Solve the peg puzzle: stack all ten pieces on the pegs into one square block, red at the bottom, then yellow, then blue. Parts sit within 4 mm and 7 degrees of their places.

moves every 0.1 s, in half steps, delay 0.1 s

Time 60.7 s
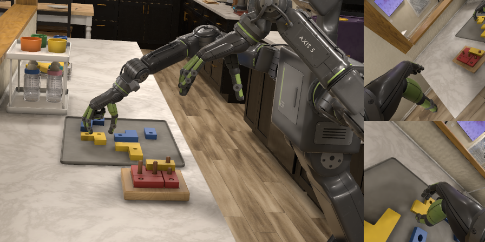C516 R447648714500600500402500478049t515515624i524579625m506579625r490540566l479539560e527575767 L523573563500600500599500487096t515512623i521394624m504394625r487393622l472396602e600570532

R503526503
R501526502498500501500
R501522502
R501514502t500506500i500494500m500494500
R503506500t500512500i500488500m500488500
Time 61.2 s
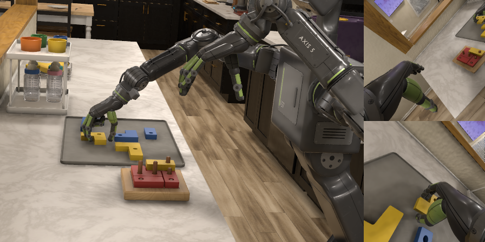C516 R447654715500600500402500478048t515515624i524578625m506578625r490540566l479539560e526578767 L523573563500600500599500487096t515512623i521394624m504394625r487393622l472396602e600570532

Rt500502500i500498500m500498500l500500499
Rt500506499i500498500m500498499
R501498502t501514497i499495499m500495498r500500498l500500497
Rt502523494i499489497m500489496r500500497l501500497
R501494502t502520495r500500497
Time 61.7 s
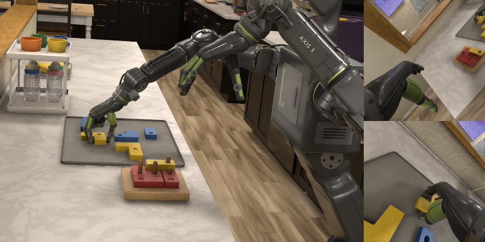C516 R447655715500600500402500478034t515523624i524572625m506572625r490540564l479539558e526578767 L523573563500600500599500487096t515512623i521394624m504394625r487393622l472396602e600570532

R503480500t502520495i499489498m499489497r500500497l501501498
R503460500r500500497l501500498
R503434500r500500497l500500498e507470505
R509414495r500500497l500500498e510458505
R524412469
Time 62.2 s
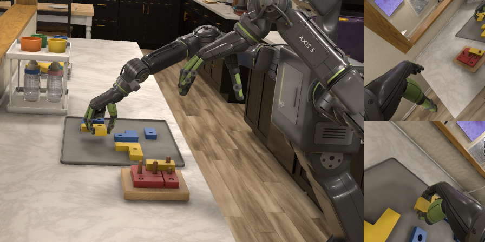C516 R447645715499600500402499478033t515523624i524571625m506571625r491540560l479540554e527575768 L523573564500600500599500487096t515512623i521394624m504394625r487393622l472396602e600570532

R543428439t501521494r500501498l500501498
R558454411500502500500
R566482396
R570494389499502498500r499501499l500501499e471482454
R573496389499502498500e466476439
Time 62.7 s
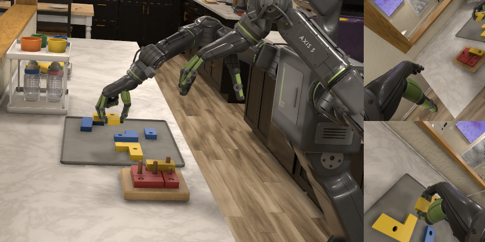C516 R460632694499600500402499479033t515523624i524571625m506571625r491541557l479541552e526567765 L523573563500600500599500487096t515512623i521394624m504394625r487393622l472396602e600570532

R573496389500502500500
R573496389500502500500r500501499
R572496390
R572496390499502498500e467486401
R573496392e474484393
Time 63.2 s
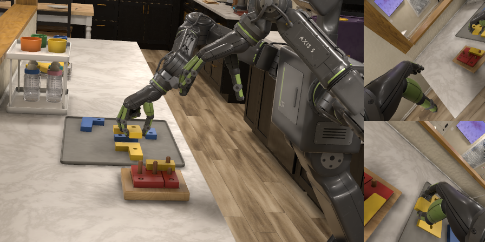C516 R479632664500600500402500481033t515524624i524571625m506571625r490542556l478542551e517563746 L523573563500600500599500487096t515512623i521394624m504394625r487393622l472396602e600570532

R573494392500502500500e480488388
R573496392500502500500e487494381
R572496393500502500500e495498380
R567496400499502498500e503504387
R559496412499502498500e510504399
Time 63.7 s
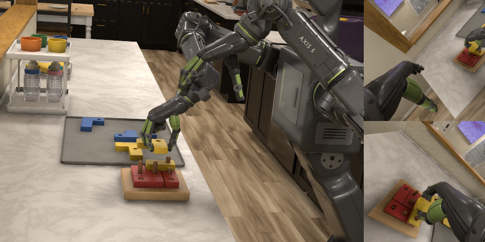C516 R499631635500600500401500483033t515524624i524571625m506571625r490542556l478542551e513560716 L523573563500600500599500487096t515512623i521394624m504394625r487393622l472396602e599570532

R543502439
R525506465
R511508488
R503504500
hold
